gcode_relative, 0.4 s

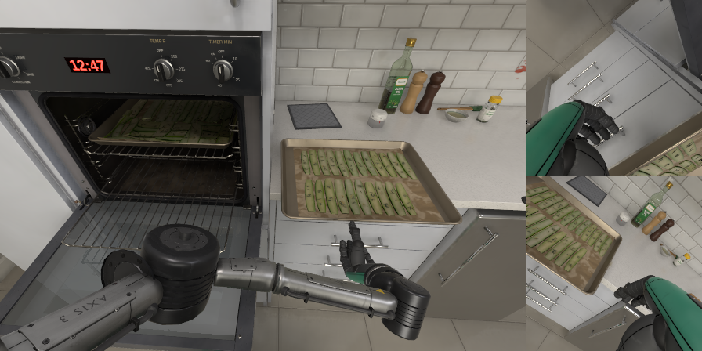R 370 -463 1101, 0 0 -100, 100 0 0, 96, tips 15 -12 123, 21 104 125, 4 106 125, -13 107 122, -28 104 102. L 441 -176 936, 100 2 -1, 1 0 100, 57, tips 15 -11 124, 21 -83 126, 4 -82 125, -12 -83 122, -27 -85 109. Camera 97 5 1428, 74 5 -67, 6 -100 0

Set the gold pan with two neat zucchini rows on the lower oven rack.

T2 G91 G1 X32.5 Y-4.7 Z2.8 A0.0 B0.0 C0.0 S57.1
